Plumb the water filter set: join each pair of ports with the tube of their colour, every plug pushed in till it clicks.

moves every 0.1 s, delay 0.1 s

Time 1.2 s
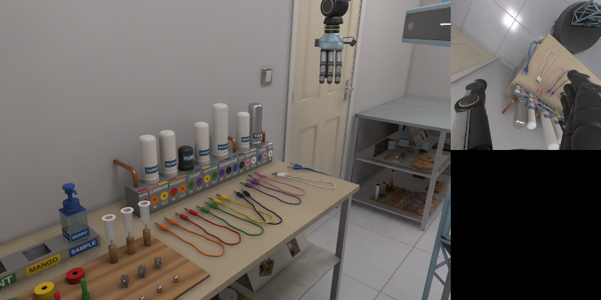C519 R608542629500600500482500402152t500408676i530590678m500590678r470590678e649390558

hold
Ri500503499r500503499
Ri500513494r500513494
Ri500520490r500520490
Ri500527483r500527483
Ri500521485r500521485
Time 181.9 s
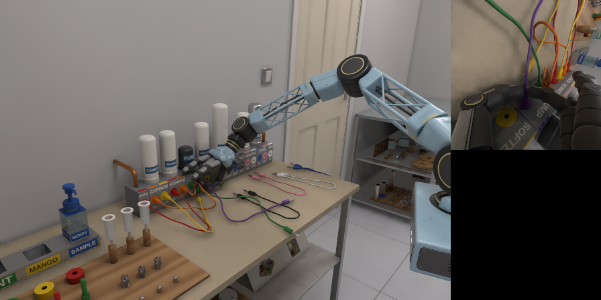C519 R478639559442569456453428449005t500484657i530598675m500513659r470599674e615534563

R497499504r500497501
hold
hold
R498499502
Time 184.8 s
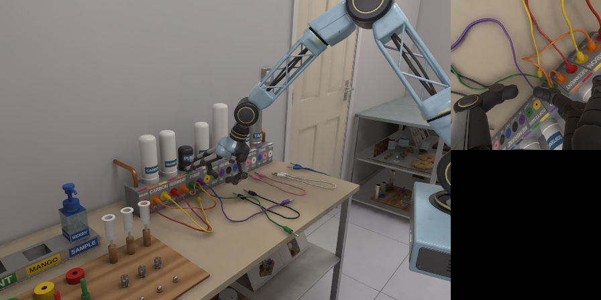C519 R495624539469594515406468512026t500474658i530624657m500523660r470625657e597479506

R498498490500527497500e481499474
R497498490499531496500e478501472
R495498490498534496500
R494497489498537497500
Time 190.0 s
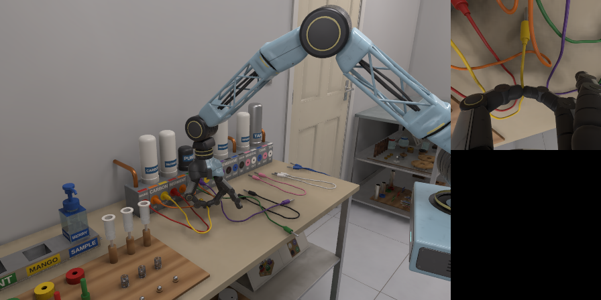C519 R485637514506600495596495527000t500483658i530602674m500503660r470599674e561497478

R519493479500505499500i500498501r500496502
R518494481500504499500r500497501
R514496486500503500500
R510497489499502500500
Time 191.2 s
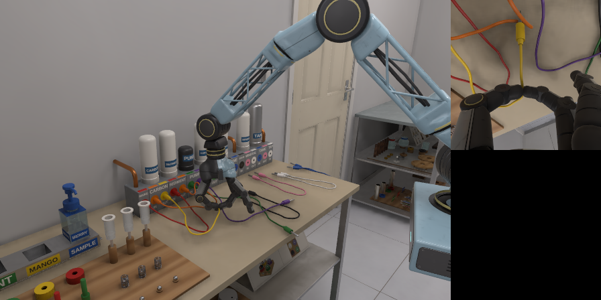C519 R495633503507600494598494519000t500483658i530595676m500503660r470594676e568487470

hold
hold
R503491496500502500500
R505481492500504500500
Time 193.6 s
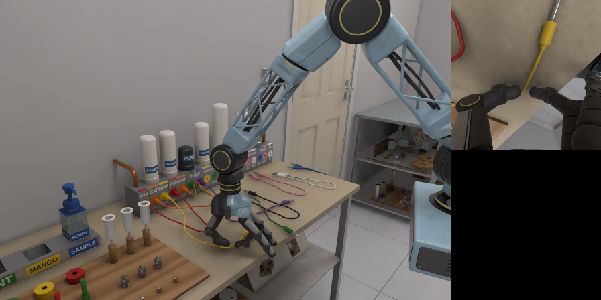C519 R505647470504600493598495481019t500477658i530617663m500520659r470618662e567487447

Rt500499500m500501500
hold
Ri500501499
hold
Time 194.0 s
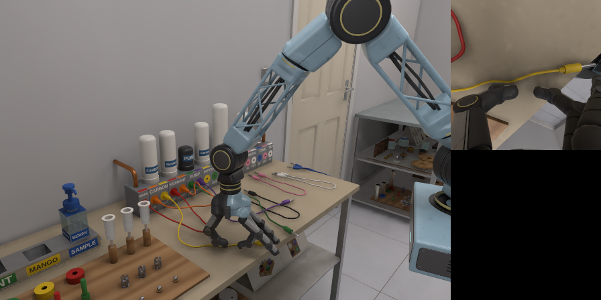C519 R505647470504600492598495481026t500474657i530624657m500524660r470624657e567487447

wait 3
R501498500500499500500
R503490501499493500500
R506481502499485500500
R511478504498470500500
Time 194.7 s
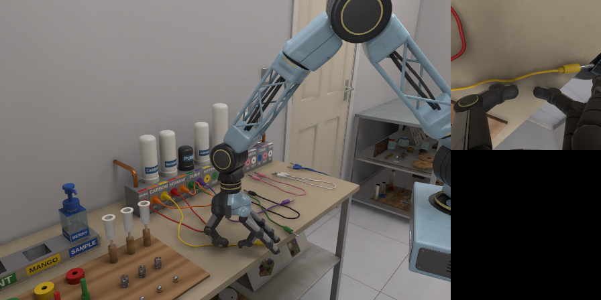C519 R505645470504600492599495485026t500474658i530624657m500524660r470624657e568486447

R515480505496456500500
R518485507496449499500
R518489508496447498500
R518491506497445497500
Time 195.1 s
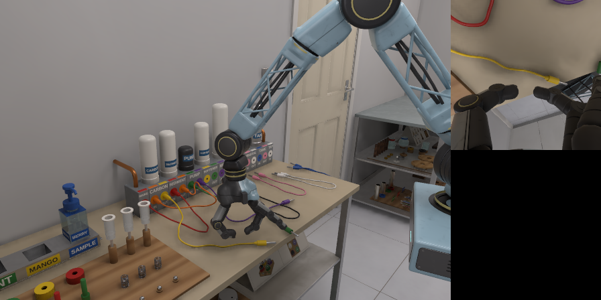C519 R511637472509599492591495541026t500474658i530624657m500524660r470624657e575479455

R518493507497444496500
R519499506498447495500
R519506505499452496500
R516513504500463497500
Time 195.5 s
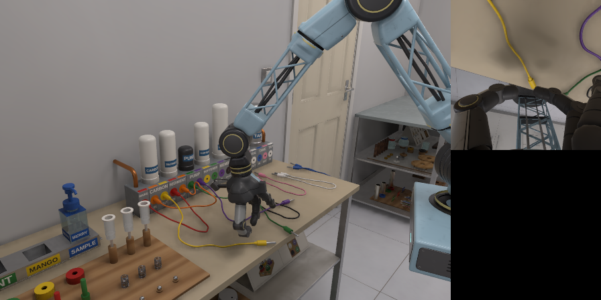C519 R519634475518598499533495594026t500474658i530624657m500524660r470624657e578477460

R511515504500476498500e494504505
R507512502500488498500
hold
hold
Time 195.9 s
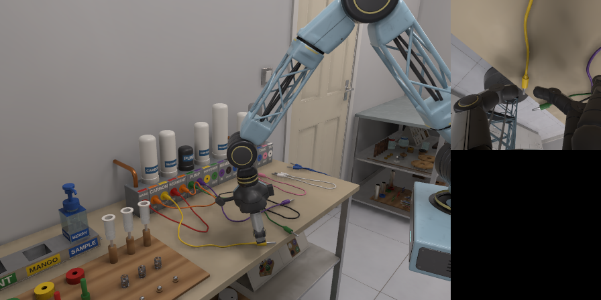C519 R524640477520598506493495600026t500474658i530624657m500524660r470624657e577478462

hold
R500508501
R501517501500501500500
R502521500
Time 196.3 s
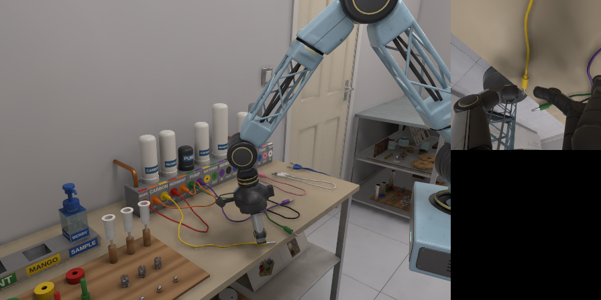C519 R525641477520598507493495600026t500474658i530624657m500524660r470624657e576479462

R501518500t500501500m500499500
R501513500t500504500m500495500
R500508501
R500504500t500504500m500495500
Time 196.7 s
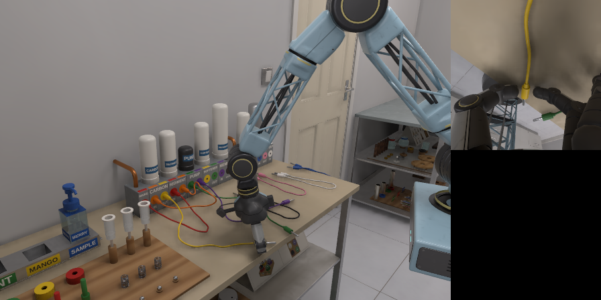C519 R525649477521598506494495600023t500475658i530624657m500522660r470624657e571483462

Rm500495500
Rt500502501m500495500
Rt500503501m500495500
Rt500503501m500499500
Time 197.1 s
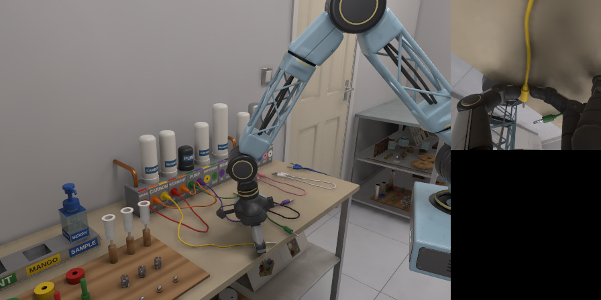C519 R525649477520598506494495600013t500479657i530624657m500516660r470624657e571483462

Rt500503498i500499501m500494496r500499501
Rt500511493i500495505m500479487r500494505
Rt500518488i500493506m500468476r500493506
Rt500520487i500492506m500467475r500492506
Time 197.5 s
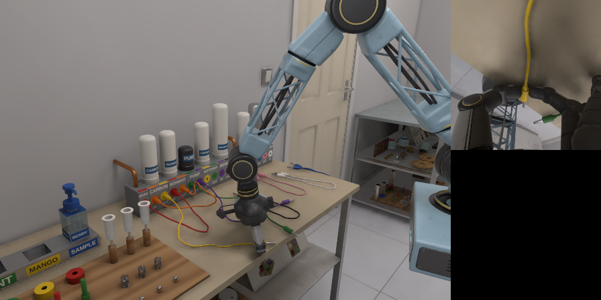C519 R525650477520598506494495600009t500481656i530623658m500514659r470623658e570484462

Rt500522487i500492506m500466475r500492506
Ri500492506r500492506
Ri500492506r500492505
R500499501i500492506r500492505
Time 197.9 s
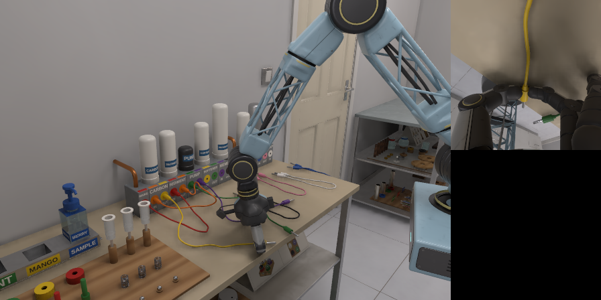C519 R525649477520598507494494600007t500482656i530618663m500513659r470613666e570483462

R499485504499498500500m500466474r500492505
R498469508499494500500i500492505r500492505
R494457517499486500500t500520487i500492505m500467476r500492504
R490454527500479499500t500517489i500492505m500471480r500491504
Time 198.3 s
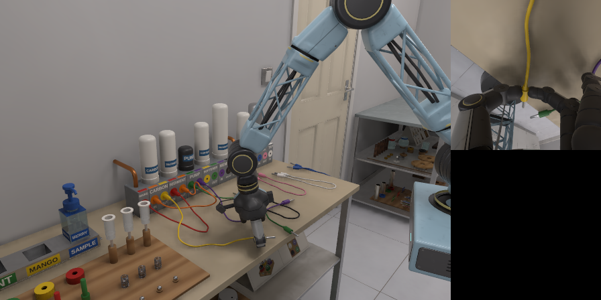C519 R524643479519598508490494599007t500482657i530610668m500513659r470603672e575480462

R486456533500474499500t500514492i500492505m500476485r500492504
R486462536501470500500t500516490i500492505m500473482
R486475538502466501500t500519488i500494503m500470478r500498501
R487487538503462501500t500521486i500497501m500467475
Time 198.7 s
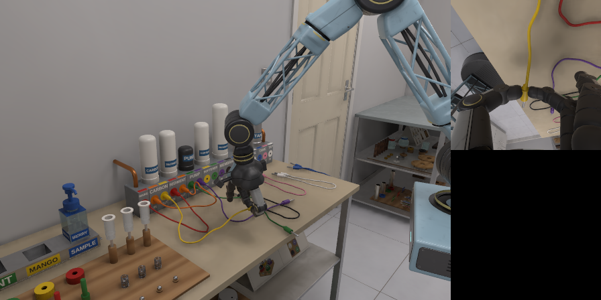C519 R519625492515598514455494589007t500482657i530601674m500513659r470594677e585473467

R488496539504460502500t500522486m500466474r500501499
R488501539504460504500i500498501e511498521
R489504537503461504500i500497501
R489504536502462504500
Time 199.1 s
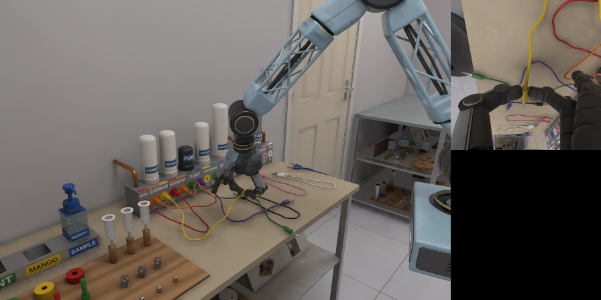C519 R514622508501597524414489550007t500482657i530597675m500513659r470593677e590471474

R491503531501466504500
R493503527500471504500
R493503525500474504500
R493503524500475504500e511504530
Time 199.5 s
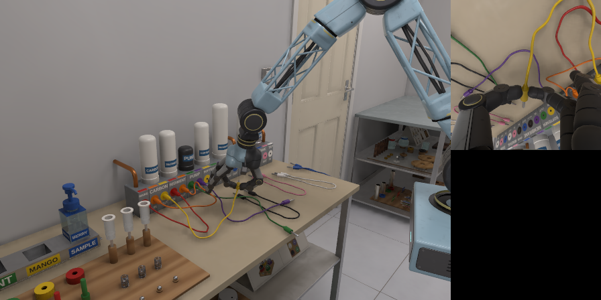C519 R509623522485596522401484502007t500482657i530594676m500513659r470594676e595472486

R493502523499476504500e511505530
R493502522498477504500e512507532
R494502522498478504500e514510535
R494501521497482505500e517511538
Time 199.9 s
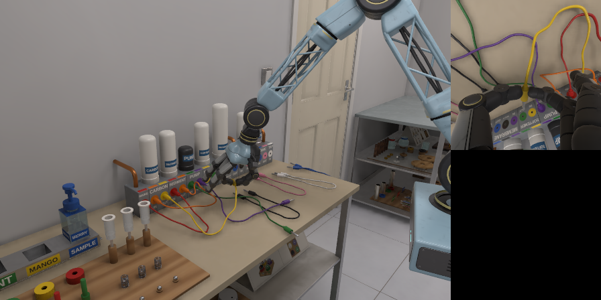C519 R506624531474595514408479468007t500482657i530594676m500513659r470594676e599474499

R495500519496486506500e520512541
R495499518496489507500e522514542
R494499518495489507500e524517543
R494499517495489507500e524521543
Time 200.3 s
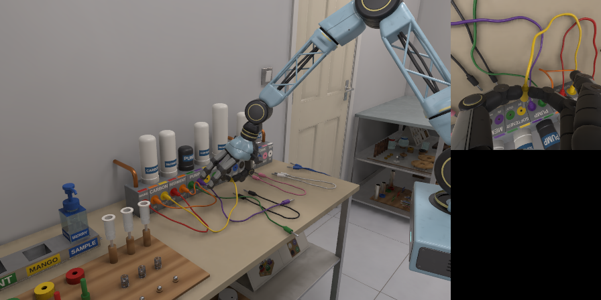C519 R503624539464593503419471449007t500482657i530594676m500513659r470594676e607479515

R493501518493490509500e527526548
R493504519491492511500e530533553
R493506520490494512500e532539554
R493506520489495512500e532544552
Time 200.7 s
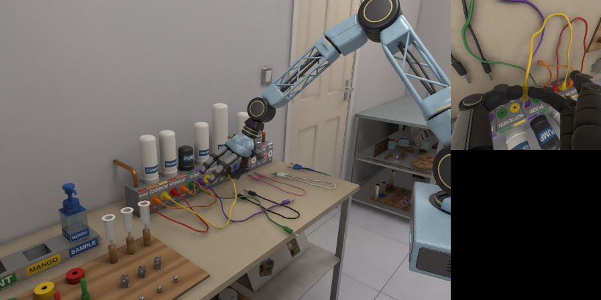C519 R500625547454588489431457442007t500482657i530594676m500513659r470594676e617489534

R492509520489495512500e528549550
R490518522490495512500e520554546
R488526523490496511500e512559542
R488528520491497509500e505555533
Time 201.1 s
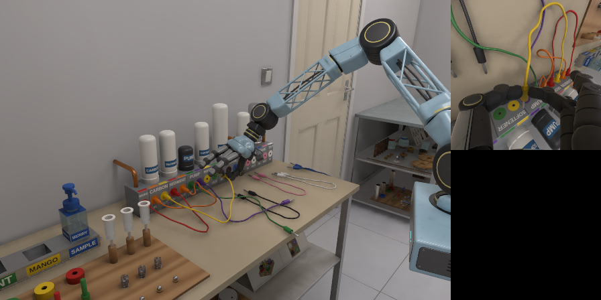C519 R496629555442577473444438444007t500482657i530594676m500513659r470594676e628508553

R489524516494498507500t500520487i500499500m500468477
R492515509497499504500t500518489m500471480r500499500
Rt500516490i500498501m500474483r500498501
R500501500t500513492i500496502m500479487r500496502
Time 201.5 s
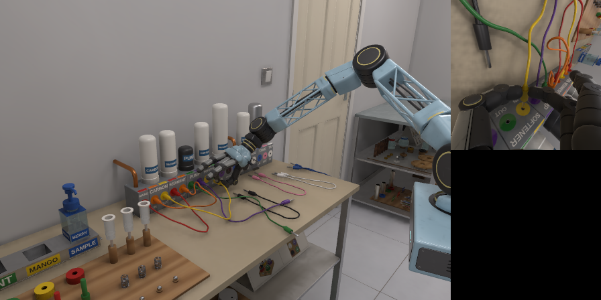C519 R491638562436568464453428449007t500482657i530593676m500513659r470594676e629527564

Rt500510495i500497501m500483491r500497501
Ri500500501r500500501
R499499501t500510494i500502499r500502499
R496499502
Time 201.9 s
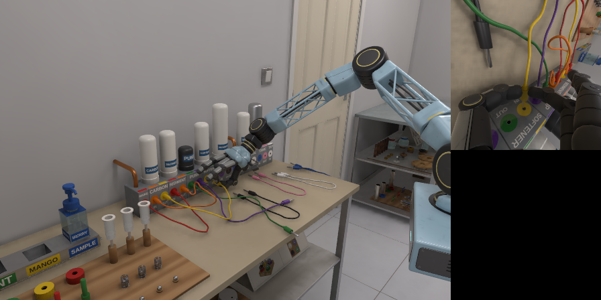C519 R491638562436568464453428449008t500482658i530591678m500513660r470591678e629527564

R495499502500499499500i500502499r500502499
R495500502
R496501502
R496502503
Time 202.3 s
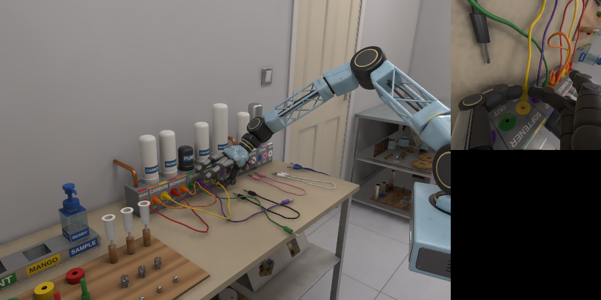C519 R489638563437568463453428448008t500482658i530594677m500513660r470594677e627527564

R495500504
R494499505
R494500506
R494500506
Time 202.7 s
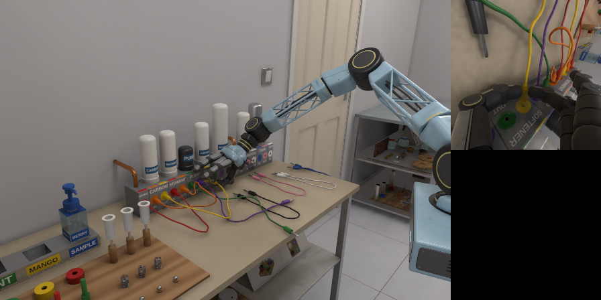C519 R487638565437568463453428448008t500482658i530594677m500513660r470594677e625529564

R494499506t500512492i500501500m500481488r500501500
R495500506t500514491m500477485
R496501503t500517489m500474482
R497499503t500519488m500471479
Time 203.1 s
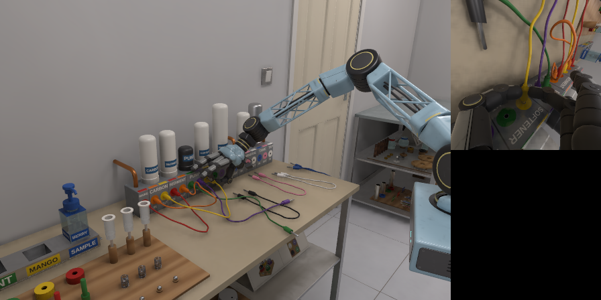C519 R486639566437568463453428449007t500482657i530595676m500513660r470595677e623530564

R496499504t500521486m500468476
R496500505t500522485m500466474
R494500506
R493499508
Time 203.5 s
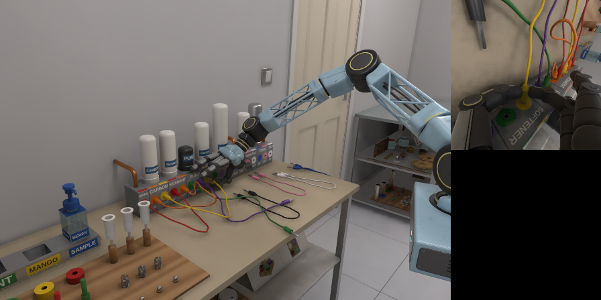C519 R485639566437568463453428449007t500482657i530595677m500513659r470595677e623530564

R491499510t500521486m500466473
R490499511
R489499512
hold
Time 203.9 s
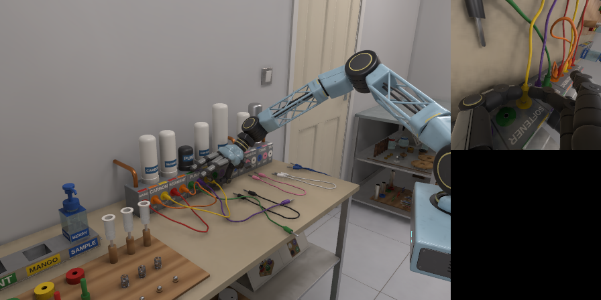C519 R484638568437568463453428449007t500482657i530595677m500513659r470595677e622531564

hold
R497500503
R498500502
hold
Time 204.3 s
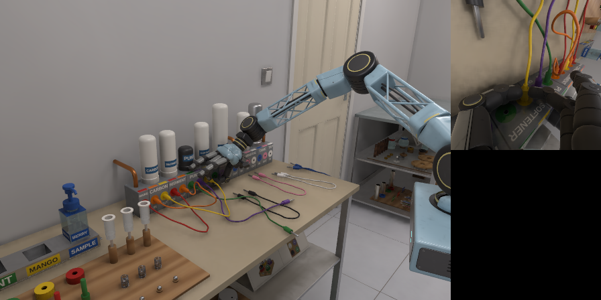C519 R483638569437568463453428449007t500482657i530595677m500513659r470595677e621531564

hold
R499500501
R501500499t500517490m500472481
Rt500506497m500489495
R500500500t500499500m500499500
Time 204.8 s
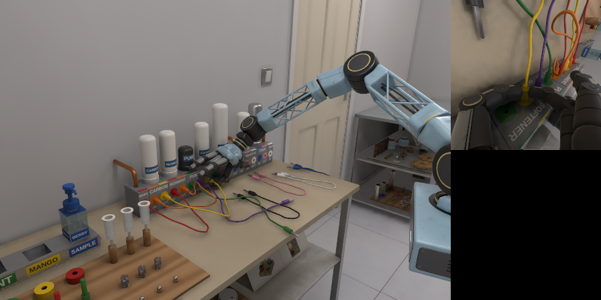C519 R483638569437568463453428448007t500482657i530595677m500513659r470595677e622531564

Rm500500499
Rt500499499m500500499
hold
R500498499t500497500m500502500
R503487499t500493500i500510495m500508500r500510495
R507474498501500499500t500491501i500517491m500510500r500517491
